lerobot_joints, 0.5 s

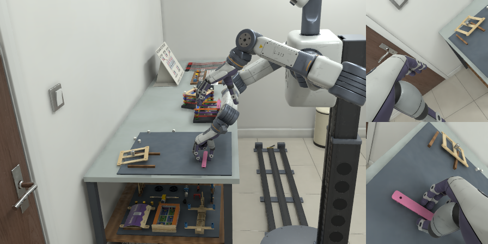R joints 60 0 -96 90 23 -85 91, 467 137 21, 0 0 -100, 100 8 0, 25, tips 15 27 125, 24 67 126, 7 67 125, -10 41 66, -21 39 60. L joints 66 106 -41 133 94 -73 33, 374 388 368, 0 0 -100, -100 0 0, 96, tips 15 12 123, 21 -106 124, 4 -106 125, -13 -107 122, -28 -104 102. Torso joints 748. Base. Camera 236 1556 761, 20 -91 -37, -98 -20 -6
{"right_j1.pos": 59.8, "right_j2.pos": -0.1, "right_j3.pos": -95.8, "right_j4.pos": 89.6, "right_j5.pos": 22.8, "right_j6.pos": -84.9, "right_j7.pos": 91.4, "right_grip.pos": 26, "right_thumb_x.pos": 14.6, "right_thumb_y.pos": 27.0, "right_thumb_z.pos": 124.8, "right_index_x.pos": 23.6, "right_index_y.pos": 66.8, "right_index_z.pos": 125.7, "right_middle_x.pos": 6.6, "right_middle_y.pos": 66.7, "right_middle_z.pos": 125.5, "right_ring_x.pos": -9.9, "right_ring_y.pos": 40.6, "right_ring_z.pos": 65.9, "right_little_x.pos": -21.4, "right_little_y.pos": 39.1, "right_little_z.pos": 59.6, "left_j1.pos": 66.4, "left_j2.pos": 106.1, "left_j3.pos": -40.5, "left_j4.pos": 133.2, "left_j5.pos": 93.5, "left_j6.pos": -73.2, "left_j7.pos": 33.4, "left_grip.pos": 100, "left_thumb_x.pos": 15.1, "left_thumb_y.pos": 12.0, "left_thumb_z.pos": 123.1, "left_index_x.pos": 21.1, "left_index_y.pos": -105.7, "left_index_z.pos": 124.2, "left_middle_x.pos": 4.0, "left_middle_y.pos": -106.2, "left_middle_z.pos": 125.3, "left_ring_x.pos": -12.5, "left_ring_y.pos": -106.9, "left_ring_z.pos": 121.5, "left_little_x.pos": -28.1, "left_little_y.pos": -104.4, "left_little_z.pos": 102.2, "t1.pos": 747.9, "forward.pos": 0.0, "left.pos": 0.0, "turn_left.pos": 0.0}

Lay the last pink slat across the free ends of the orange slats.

{"right_j1.pos": 59.7, "right_j2.pos": -0.2, "right_j3.pos": -95.8, "right_j4.pos": 89.4, "right_j5.pos": 22.7, "right_j6.pos": -84.7, "right_j7.pos": 91.4, "right_grip.pos": 1, "right_thumb_x.pos": 15.4, "right_thumb_y.pos": 35.7, "right_thumb_z.pos": 124.9, "right_index_x.pos": 23.7, "right_index_y.pos": 57.9, "right_index_z.pos": 125.8, "right_middle_x.pos": 6.6, "right_middle_y.pos": 58.6, "right_middle_z.pos": 125.6, "right_ring_x.pos": -9.9, "right_ring_y.pos": 40.6, "right_ring_z.pos": 66.0, "right_little_x.pos": -20.8, "right_little_y.pos": 39.2, "right_little_z.pos": 59.1, "left_j1.pos": 66.4, "left_j2.pos": 106.0, "left_j3.pos": -40.5, "left_j4.pos": 133.1, "left_j5.pos": 93.5, "left_j6.pos": -73.2, "left_j7.pos": 33.5, "left_grip.pos": 100, "left_thumb_x.pos": 15.1, "left_thumb_y.pos": 12.0, "left_thumb_z.pos": 123.1, "left_index_x.pos": 21.1, "left_index_y.pos": -105.7, "left_index_z.pos": 124.2, "left_middle_x.pos": 4.0, "left_middle_y.pos": -106.2, "left_middle_z.pos": 125.3, "left_ring_x.pos": -12.5, "left_ring_y.pos": -106.9, "left_ring_z.pos": 121.5, "left_little_x.pos": -28.1, "left_little_y.pos": -104.4, "left_little_z.pos": 102.2, "t1.pos": 747.9, "forward.pos": 0.0, "left.pos": 0.0, "turn_left.pos": 0.0}
